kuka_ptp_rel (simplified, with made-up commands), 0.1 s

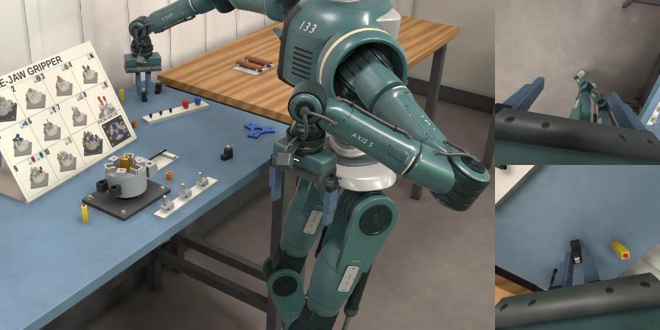R joints 80 66 -119 43 -62 61 -122, 419 -647 30, 1 0 -100, 100 6 1, 16. L joints -43 65 64 135 90 -116 61, 232 420 238, -1 -1 -100, 58 -82 0, 110. Torso joints 483. Base. Camera 603 1492 945, -21 -85 -48, -97 23 3

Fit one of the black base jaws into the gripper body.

R: PTP_REL {A1 0.55, A2 0.31, A3 -0.08, A4 0.49, A5 -0.41, A6 0.23, A7 0.28}
R: GRIP(9.7)
